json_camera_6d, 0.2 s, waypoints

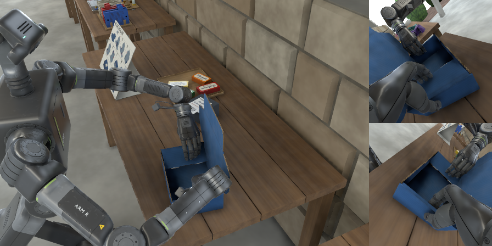R 55 261 1154, 6 79 61, -30 -57 76, 3, tips 15 35 124, 21 54 125, 4 53 125, -12 52 122, -27 51 109. L 6 111 1328, 9 87 49, -19 -47 86, 61, tips 15 -9 125, 21 -85 126, 4 -85 126, -13 -85 121, -27 -87 109. Base. Camera 973, -6 -79 -61
{"right": {"position": [0.055, 0.261, 1.154], "rotation": [-0.951, 0.234, -0.201, -0.302, -0.570, 0.764], "gripper": 0.003, "thumb": [0.015, 0.035, 0.124], "index": [0.021, 0.054, 0.125], "middle": [0.004, 0.053, 0.125], "ring": [-0.012, 0.052, 0.122], "little": [-0.027, 0.051, 0.109]}, "left": {"position": [0.006, 0.111, 1.328], "rotation": [-0.978, 0.169, -0.127, -0.193, -0.471, 0.861], "gripper": 0.061, "thumb": [0.015, -0.009, 0.125], "index": [0.021, -0.085, 0.126], "middle": [0.004, -0.085, 0.126], "ring": [-0.013, -0.085, 0.121], "little": [-0.027, -0.087, 0.109]}, "base": [0.000, 0.000, 0.000]}

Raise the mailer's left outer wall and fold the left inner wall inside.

{"right": {"position": [0.055, 0.265, 1.156], "rotation": [-0.953, 0.228, -0.202, -0.298, -0.569, 0.766], "gripper": 0.001, "thumb": [0.016, 0.066, 0.110], "index": [0.020, 0.036, 0.116], "middle": [0.005, 0.045, 0.121], "ring": [-0.012, 0.047, 0.120], "little": [-0.027, 0.051, 0.109]}, "left": {"position": [0.007, 0.117, 1.331], "rotation": [-0.978, 0.169, -0.126, -0.200, -0.559, 0.805], "gripper": 0.061, "thumb": [0.015, -0.009, 0.125], "index": [0.021, -0.085, 0.126], "middle": [0.004, -0.085, 0.126], "ring": [-0.012, -0.085, 0.122], "little": [-0.028, -0.086, 0.109]}, "base": [0.000, 0.000, 0.000]}
